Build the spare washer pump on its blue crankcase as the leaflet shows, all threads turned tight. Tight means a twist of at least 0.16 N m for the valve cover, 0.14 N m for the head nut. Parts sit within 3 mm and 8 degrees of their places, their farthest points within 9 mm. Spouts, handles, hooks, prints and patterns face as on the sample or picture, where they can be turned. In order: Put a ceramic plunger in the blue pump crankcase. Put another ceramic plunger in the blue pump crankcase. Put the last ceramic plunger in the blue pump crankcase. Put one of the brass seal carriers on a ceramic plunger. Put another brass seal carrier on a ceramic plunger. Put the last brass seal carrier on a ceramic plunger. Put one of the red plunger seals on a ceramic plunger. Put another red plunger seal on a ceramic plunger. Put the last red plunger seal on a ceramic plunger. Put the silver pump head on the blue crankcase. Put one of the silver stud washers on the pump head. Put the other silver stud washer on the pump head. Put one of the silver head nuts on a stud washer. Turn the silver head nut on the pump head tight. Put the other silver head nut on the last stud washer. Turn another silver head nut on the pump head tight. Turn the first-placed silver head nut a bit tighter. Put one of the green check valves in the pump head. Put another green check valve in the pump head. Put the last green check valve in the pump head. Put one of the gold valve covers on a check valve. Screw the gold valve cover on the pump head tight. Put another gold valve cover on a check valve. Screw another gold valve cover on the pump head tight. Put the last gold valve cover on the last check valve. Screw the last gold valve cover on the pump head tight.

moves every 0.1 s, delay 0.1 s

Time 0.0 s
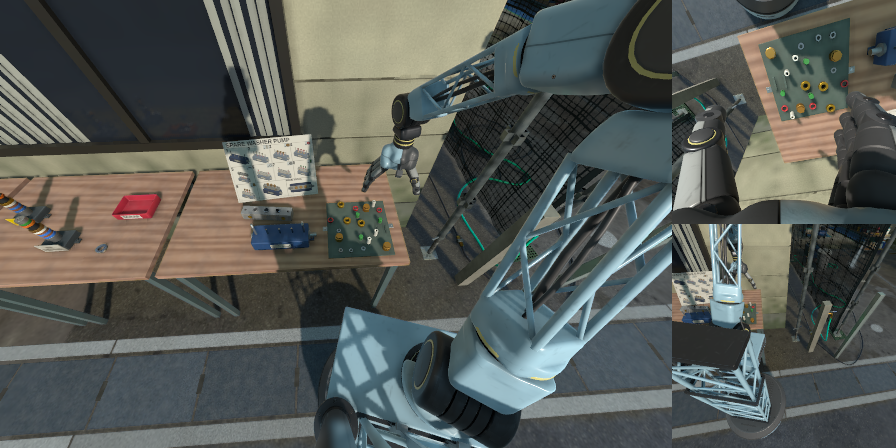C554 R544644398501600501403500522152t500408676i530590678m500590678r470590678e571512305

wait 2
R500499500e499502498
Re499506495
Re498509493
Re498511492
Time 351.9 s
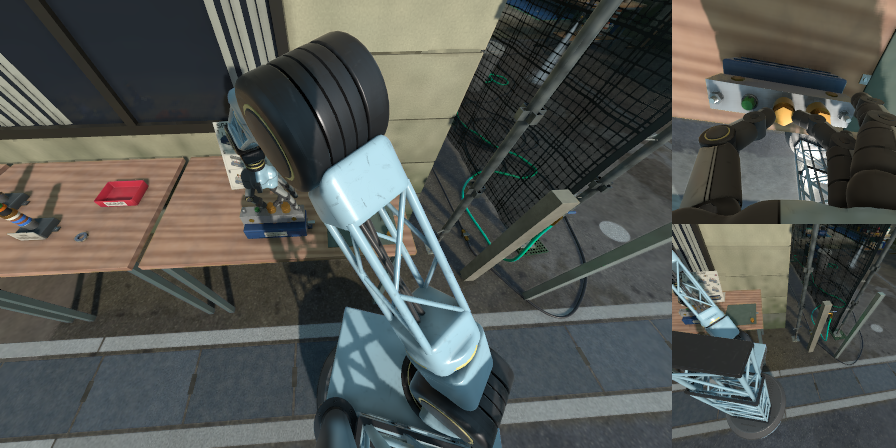C554 R433658389500600500600500504021t500476675i530595676m500521677r470595676e489530307

R501500501500514499500i500501500m500500499
R500501501500505500500t500499500m500500499
R501501500500501500500t500499500i500499500m500500499
Rm500501500
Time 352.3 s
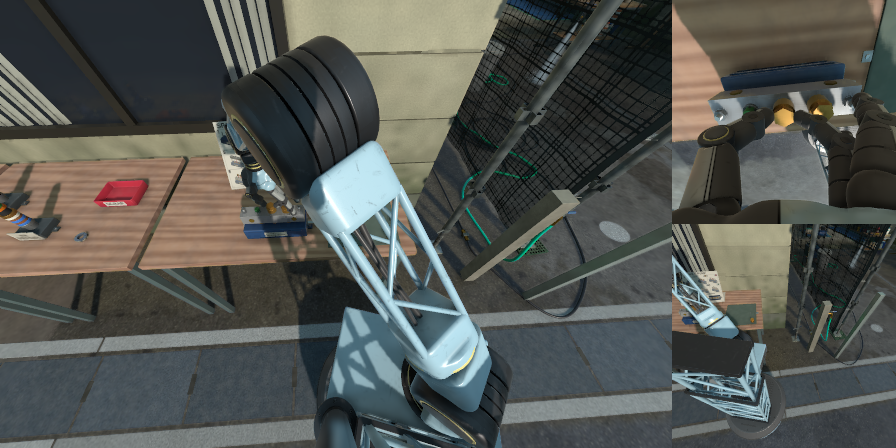C554 R433658389500600500600500490025t500474676i530596676m500523677r470595676e487531306

Rt500496499m500504500
Rt500496499m500503500
hold
R500500500500499500500t500499500i500513493m500502500r500513493
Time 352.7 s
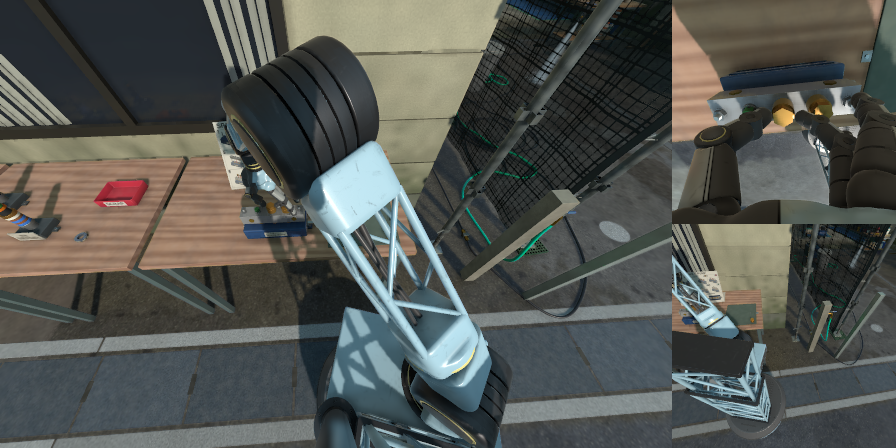C554 R433658389500600500600500491032t500470675i530596676m500526677r470595676e487531306

R500498500500484500500i500517491r500517491
R500497500500465500500t500500501i500516490m500502501r500517490
R501495500500452501500i500515490r500515490
R500496499500449501500i500512490r500513490
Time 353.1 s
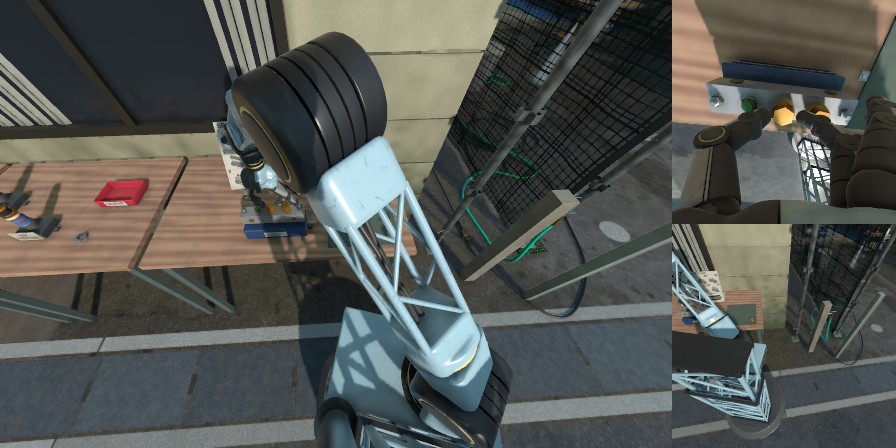C554 R433657389500600500595500530035t500470676i530614665m500528678r470614665e491530309

R500496499500449500500i500510492r500510492
R500498500500449500500
R500499501499449500500
R501500500499450501500i500501499
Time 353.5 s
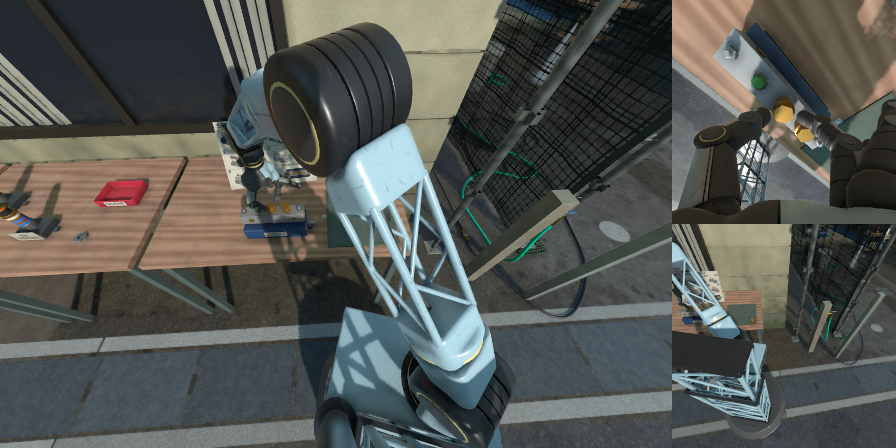C554 R433656389501600500544500590035t500470676i530624657m500528678r470624658e497529313

R500500500499450501500r500501499
R500499500500449501500
R500499500500449500500
R500500499500450500500
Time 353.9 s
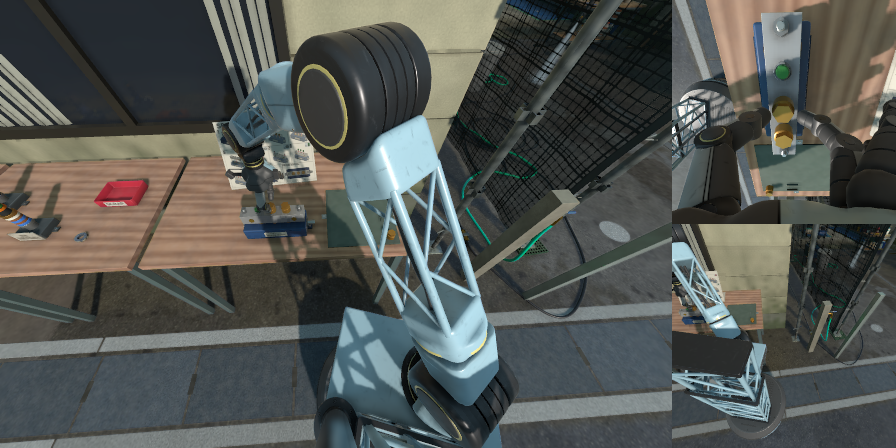C554 R433656389500600500474500597035t500470676i530625657m500528678r470624657e503529319

R500500499500450500500
R500500500499449501500
R501499500499449501500
R501500500500450500500
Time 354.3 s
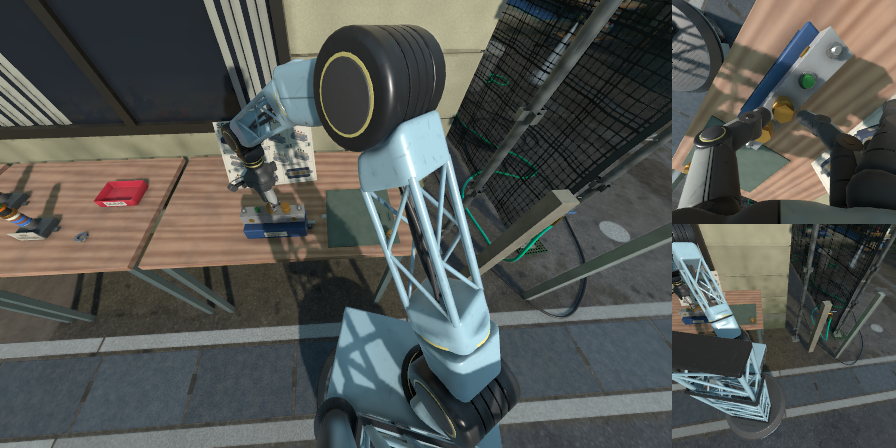C554 R433656389500600500417500556035t500470676i530625657m500528678r470624657e509530324

R500500499500450500500
R499500499500449500500
R501500500499449500500
R501500500499449501500
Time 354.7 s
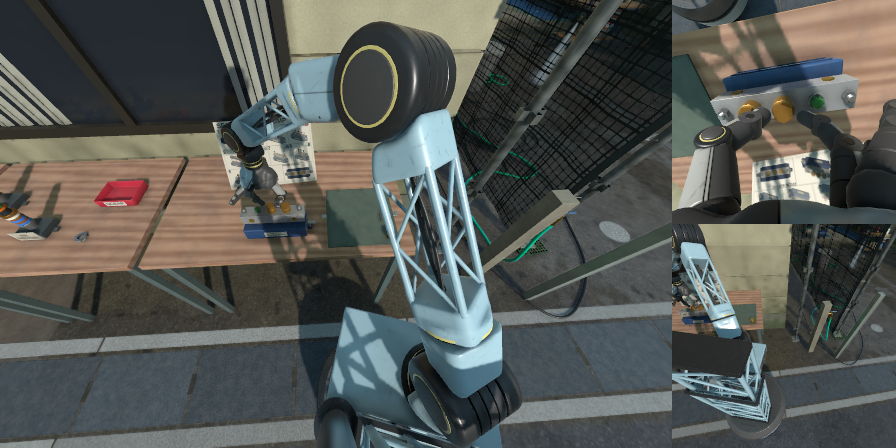C554 R433656389501600500401501487035t500470676i530625657m500528678r470624657e515532329

R500500500500450501500
R500500500500450501500
R500499499500450500500
R501500500500449500500
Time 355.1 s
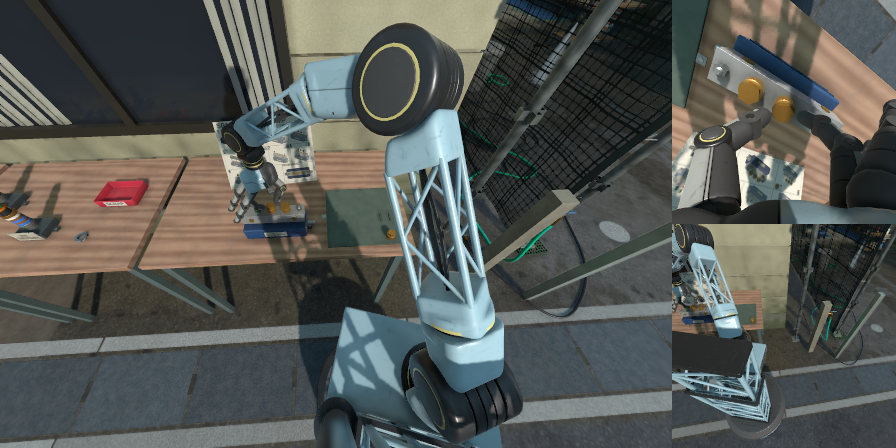C554 R432656389500600500427500432035t500470676i530625657m500528678r470624657e521535335

R501501500500449500500
R501502500500449500500
R500503500500450500500
R500504500499450501500
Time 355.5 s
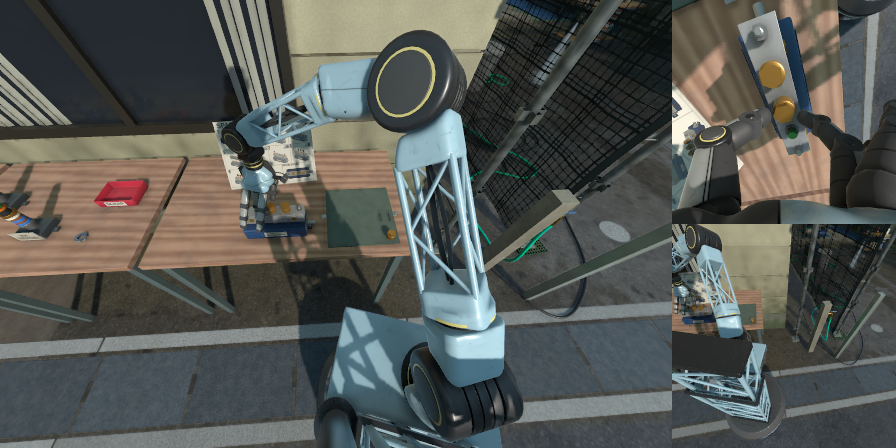C554 R433657389500600501490501401035t500470676i530625657m500528678r470624657e526539342

R500504499499450501500t500503500m500497500
R501502500500450501500t500505500m500495500
R500501500500453500500t500505500m500495500
R500499500500466500500t500505500m500494500
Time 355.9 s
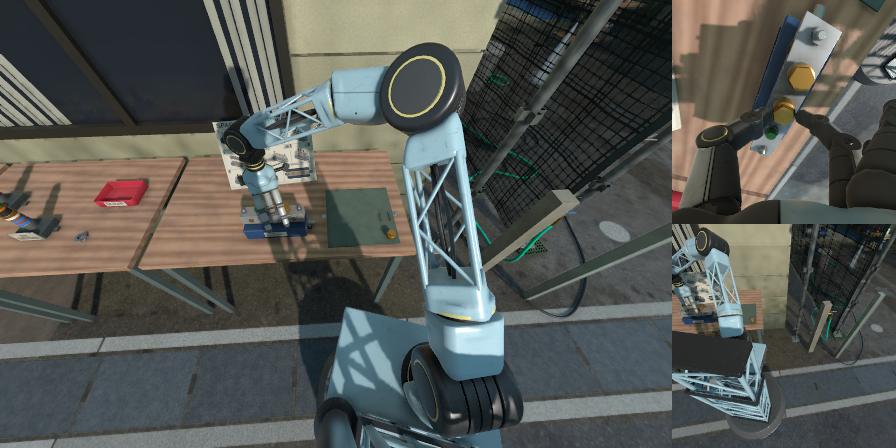C554 R433658389500600500556500417027t500474676i530625657m500524678r470624657e532545348

R500500500500484500500t500505500m500495500
R500500499500510500500t500502500m500496499
R500500499500533500500t500507497i500495504m500487495r500496504
R500500499500546500500t500513495i500493506m500479492r500493506e489488487
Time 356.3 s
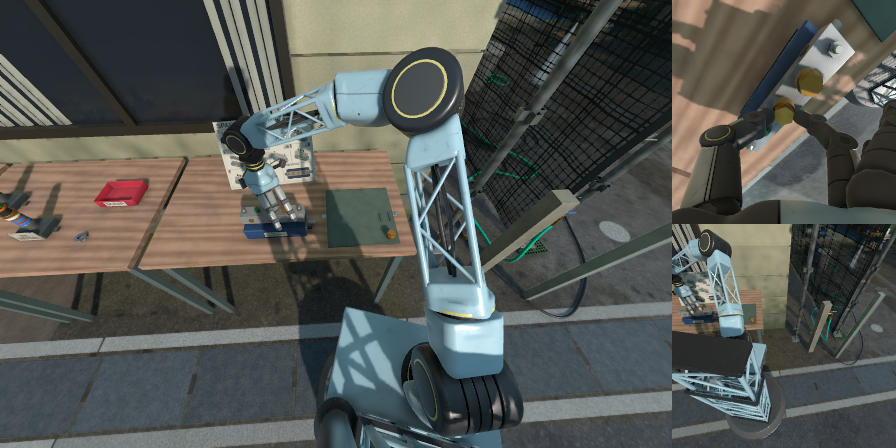C554 R433658389500600500544500410022t500476676i530622659m500521678r470623658e531544347

R500500500500549500500t500515494i500492506m500477490r500493506
R500499500500549499500t500516494i500492506m500477490r500492506
R500499500500550499500i500492506r500492506
R500499500500551499500i500492505r500492506
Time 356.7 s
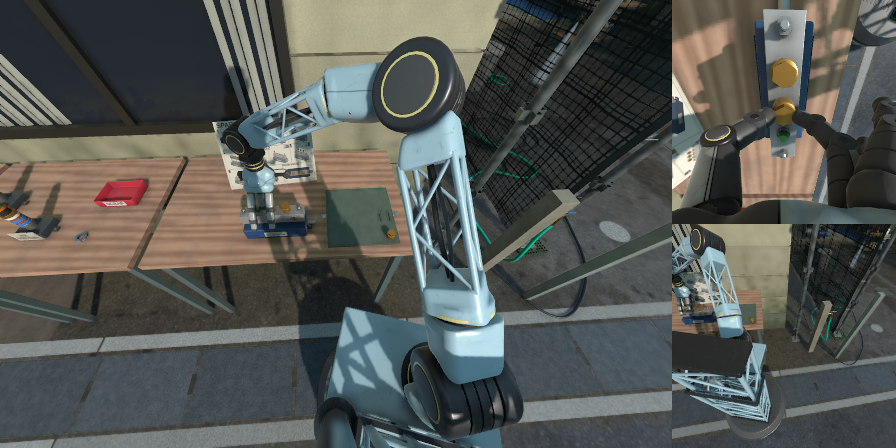C554 R433658389500600500476500403021t500476676i530613666m500521678r470613666e526539342

R500499500500551500500i500492505r500492505
R500500500500550500500i500492505m500477491r500492505
R500500500501550500500i500492505r500492505
R500499500500550499500i500492505r500492505
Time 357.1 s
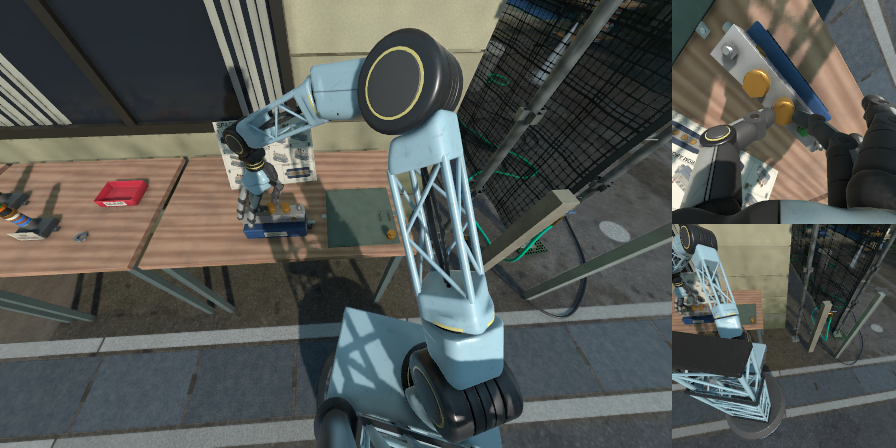C554 R432658389500600500424500435021t500476676i530604672m500521678r470605672e520535335

R500499500500551499500i500491504
R500500500500551500500
R500500500501550500500
R500500500500550500500
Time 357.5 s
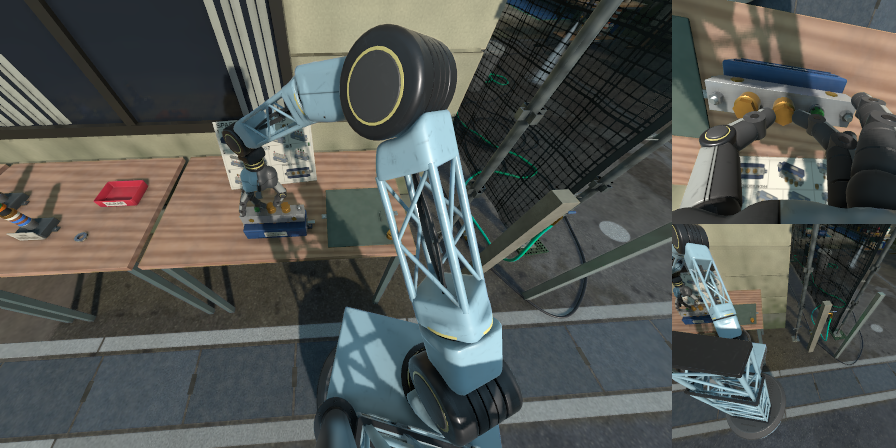C554 R432658389500600500400500501021t500476676i530595676m500521678r470599675e514532329

R500500500500551499500
R500500500500551499500
R500500500500550499500
R500500500500550500500
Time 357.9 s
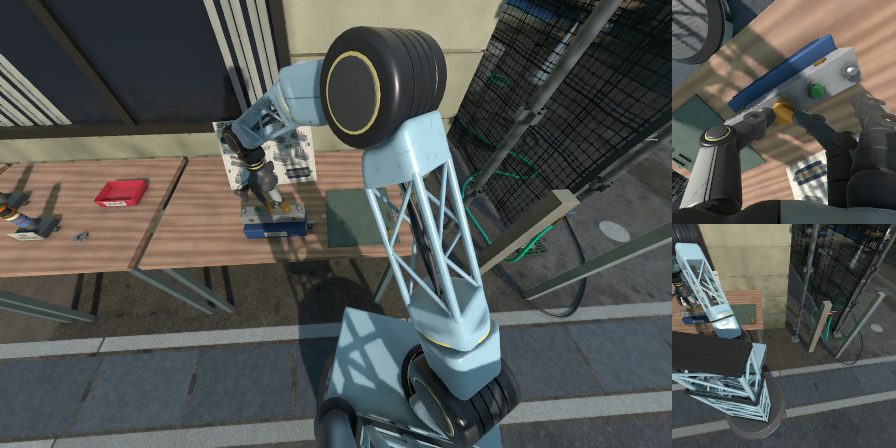C554 R433658389500600500425500566021t500476676i530595676m500521678r470599675e508531324

R500500500501550500500
R500500500501551499500
R500500500500551499500
R500500500500551500500
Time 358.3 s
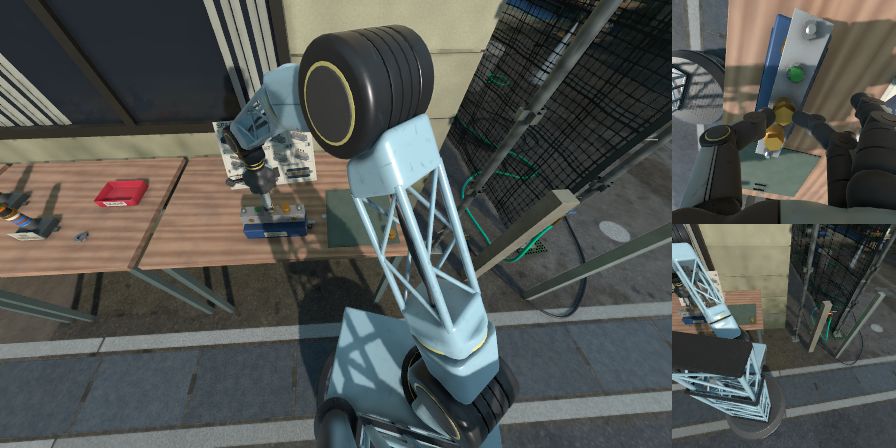C554 R433658389500600500487500599021t500476676i530595676m500521678r470599675e502530319

R500500500500550500500
R500500500500550500500
R500500500500550499500
R500500500500551499500
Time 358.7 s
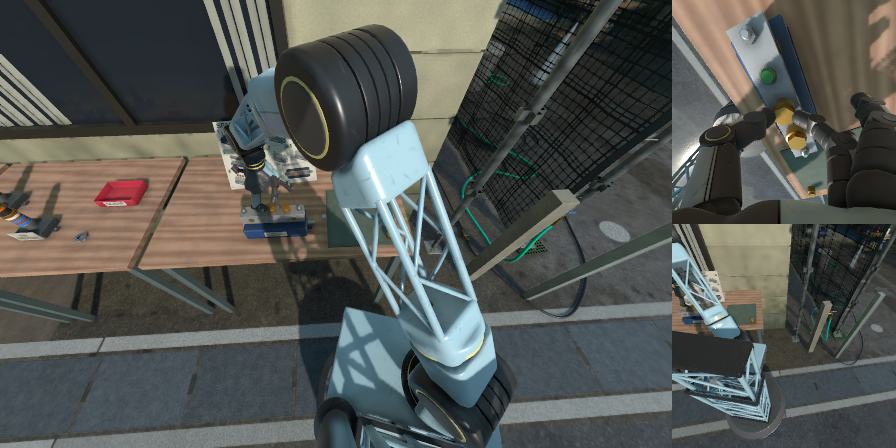C554 R433658389500600500554500584021t500476676i530595676m500521678r470599675e496529313

R500500500500551499500
R500500500501550500500
R500500500501550500500
R500500500500549500500t500513496i500500501m500482493
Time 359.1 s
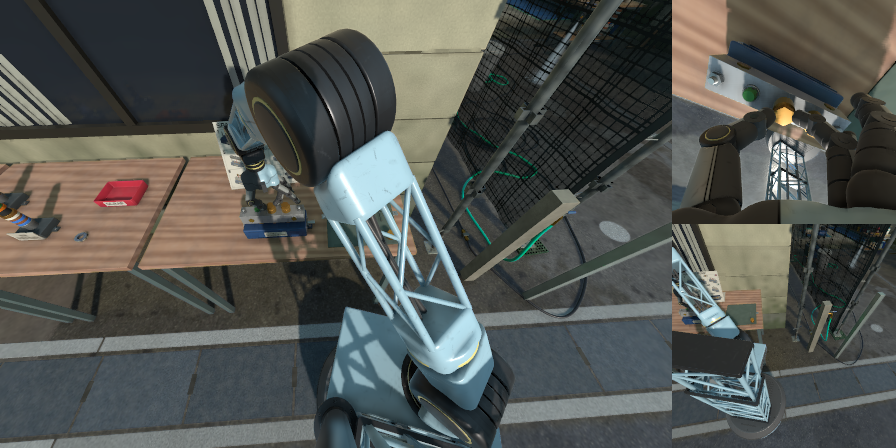C554 R433658389500600500596500528021t500476676i530595676m500521678r470599675e490530308

R500500501500537499500t500505499i500500501m500493498
R500500501500522499500t500499500i500499500m500499500
R500500501500510500500i500499500m500501500
Rt500499500
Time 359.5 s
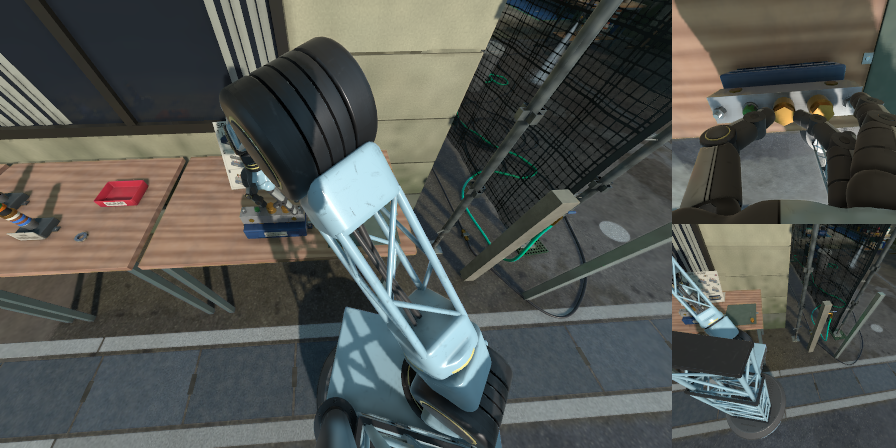C554 R433658389500600500600500490025t500475676i530594676m500523678r470599675e487531306

Rt500499500
Rt500497500i500503499m500502500r500502499
Rt500494499i500510495m500505499r500508495
Rt500495500i500517491m500506500r500514491
R501500499t500497500i500517490m500503500r500518487
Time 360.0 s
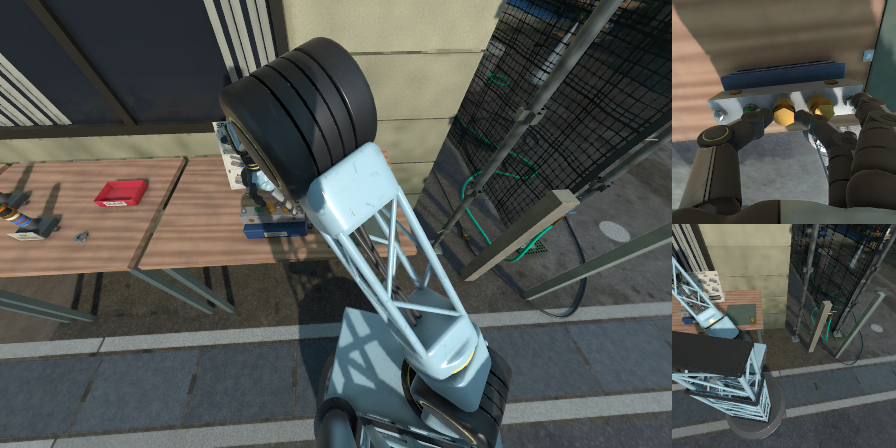C554 R433658389500600500600500490031t500471676i530600673m500526678r470604672e487531306

Ri500516489r500515489
R501499500500486500500i500513490r500512491
R500497500500467500500i500510492m500502500
R501496500500454500500r500504497
